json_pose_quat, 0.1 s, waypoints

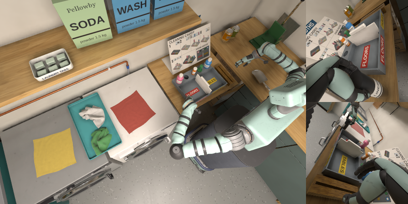R 370 -329 193, 0 0 -100, 50 86 0, 48, tips 12 9 104, 17 69 105, 4 70 106. L 382 183 108, 0 0 -100, -64 77 0, 34, tips 13 -14 104, 18 -61 105, 3 -60 105. Base. Camera 186 707 1234, 29 -26 -92, -59 -81 4
{"right": {"position": [0.370, -0.329, 0.193], "rotation": [0.001, 0.260, 0.966, 0.002], "gripper": 0.048, "thumb": [0.012, 0.009, 0.104], "index": [0.017, 0.069, 0.105], "middle": [0.004, 0.070, 0.106]}, "left": {"position": [0.382, 0.183, 0.108], "rotation": [0.001, 0.340, -0.941, -0.002], "gripper": 0.034, "thumb": [0.013, -0.014, 0.104], "index": [0.018, -0.061, 0.105], "middle": [0.003, -0.060, 0.105]}, "base": [0.000, 0.000, 0.000]}

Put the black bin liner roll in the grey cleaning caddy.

{"right": {"position": [0.370, -0.330, 0.193], "rotation": [0.000, 0.256, 0.967, 0.000], "thumb": [0.012, 0.008, 0.105], "index": [0.017, 0.070, 0.105]}, "left": {"position": [0.382, 0.182, 0.115], "gripper": 0.020, "thumb": [0.013, -0.025, 0.103], "index": [0.017, -0.054, 0.104], "middle": [0.003, -0.056, 0.104]}}
